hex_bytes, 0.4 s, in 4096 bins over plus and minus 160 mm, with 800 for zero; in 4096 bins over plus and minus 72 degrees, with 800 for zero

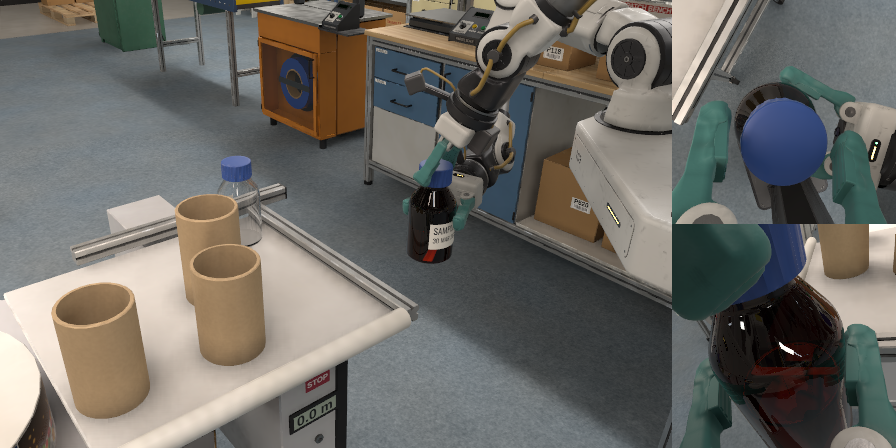R 147 421 828, -59 14 -80, -80 0 60, 69. L 144 346 822, -35 90 25, 58 0 81, 62. Camera 1516, 0 47 88, 100 0 0

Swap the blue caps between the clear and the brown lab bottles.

8008008008008008003C77FB8038107FD74A80022E
